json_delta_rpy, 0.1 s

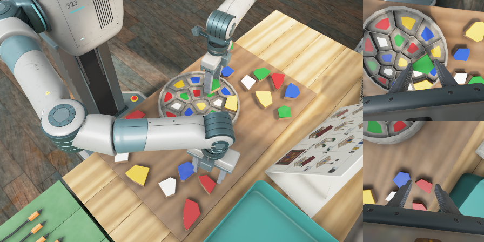R 750 -80 79, 0 1 -100, 96 29 0, 67. L 532 184 95, -1 0 -100, -24 97 0, 61. Base. Camera 917 -364 879, -38 38 -84, 71 70 0

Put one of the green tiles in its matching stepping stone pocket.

{"right": {"position": {"x": 0.7, "y": -1.1, "z": -0.6}, "rotation": {"roll": 0.0, "pitch": 0.1, "yaw": -0.6}}, "left": {"grip": 0.40}}
